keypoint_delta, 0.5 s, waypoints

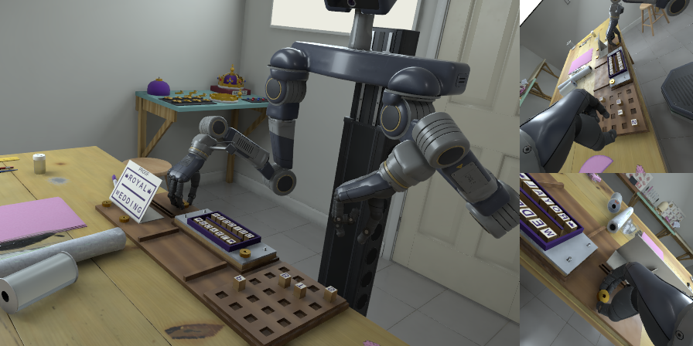R -166 502 1173, 0 100 0, -62 0 -78, 21, tips 15 29 125, 24 65 126, 6 64 126, -10 40 66, -21 39 60. L 208 345 737, 0 100 0, 87 0 -50, 13, tips 15 -27 124, 15 -67 126, 7 -44 74, -10 -40 66, -21 -39 59. Base. Camera 530, 3 32 95, 99 -10 0

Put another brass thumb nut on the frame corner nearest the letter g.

R502475497490500488511500512t500508498i499497499m500497498r500500495l501501496 L500500500496500502504500498t500500500i500500500m500500500r500500500l500500500 B500500500
